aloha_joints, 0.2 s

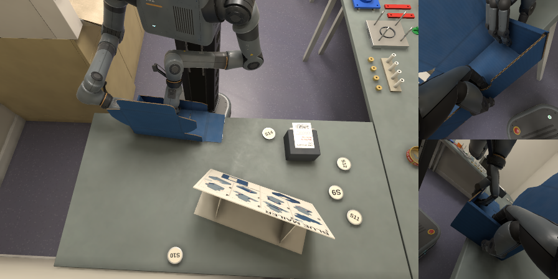R joints -7 26 -11 120 75 -89 -73, 373 -123 35, 1 27 -96, -17 95 27, 14, tips 16 35 122, 25 65 124, 6 65 124, -14 67 120. L joints -13 20 -67 126 -27 -94 66, 270 5 18, -21 -2 -98, -97 -9 21, 0, tips 17 -40 122, 24 -55 123, 6 -54 123, -13 -53 121. Torso joints 652. Base. Camera 813 360 1020, -39 -13 -91, -30 95 -1
[-0.220, 0.343, -1.177, 2.200, -0.470, -1.632, 1.154, 0.00, 0.017, -0.040, 0.122, 0.024, -0.055, 0.123, 0.006, -0.054, 0.123, -0.013, -0.053, 0.121, -0.128, 0.448, -0.188, 2.102, 1.313, -1.561, -1.275, 0.15, 0.016, 0.035, 0.122, 0.025, 0.065, 0.124, 0.006, 0.065, 0.124, -0.014, 0.067, 0.120, 0.652, 0.000, 0.000, 0.000]

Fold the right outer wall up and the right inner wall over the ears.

[-0.196, 0.304, -1.127, 2.193, -0.384, -1.668, 1.103, 0.00, 0.021, -0.063, 0.112, 0.023, -0.041, 0.116, 0.006, -0.048, 0.120, -0.013, -0.050, 0.119, -0.070, 0.451, -0.187, 2.043, 1.338, -1.595, -1.233, 0.01, 0.019, 0.058, 0.113, 0.024, 0.048, 0.119, 0.006, 0.055, 0.121, -0.014, 0.063, 0.120, 0.652, 0.000, 0.000, 0.000]
